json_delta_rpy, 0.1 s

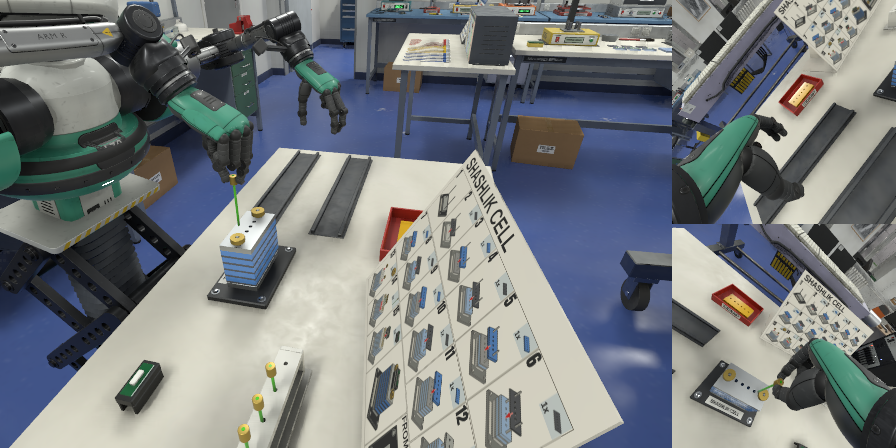R 426 -45 220, 0 0 -100, 99 14 0, 2, tips 15 33 125, 16 56 126, 6 44 64, -10 42 58, -21 41 52. L 415 322 182, 0 0 -100, -98 21 0, 77, tips 15 -1 124, 24 -93 125, 7 -93 126, -10 -40 66, -22 -39 59. Base. Camera 777 -516 496, -30 78 -54, 93 36 0

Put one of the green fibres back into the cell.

{"right": {"position": {"x": 0.4, "y": 0.2, "z": -6.4}, "rotation": {"roll": 0.4, "pitch": -0.6, "yaw": 0.0}, "grip": 0.00}}
